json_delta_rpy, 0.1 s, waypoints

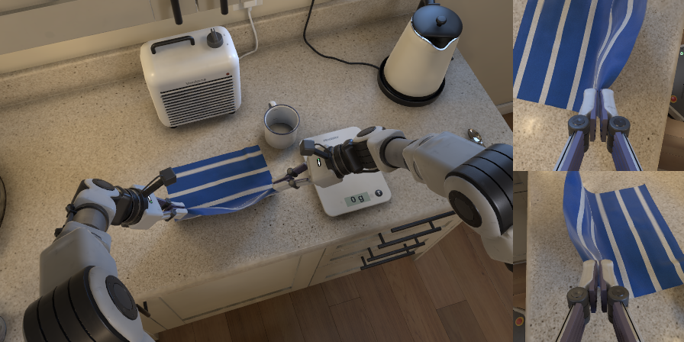R 643 52 119, 15 81 -57, 98 -19 0, 2. L 644 280 119, 12 -55 -83, -98 -20 0, 2. Camera 262 216 992, 43 -12 -89, -28 -96 0

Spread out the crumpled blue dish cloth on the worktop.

{"right": {"position": {"x": -46.2, "y": 0.9, "z": -59.4}, "rotation": {"roll": -1.8, "pitch": 0.4, "yaw": 8.7}, "grip": 0.03}, "left": {"position": {"x": -47.8, "y": -1.4, "z": -59.9}, "rotation": {"roll": 3.5, "pitch": 0.9, "yaw": -4.0}, "grip": 0.03}}
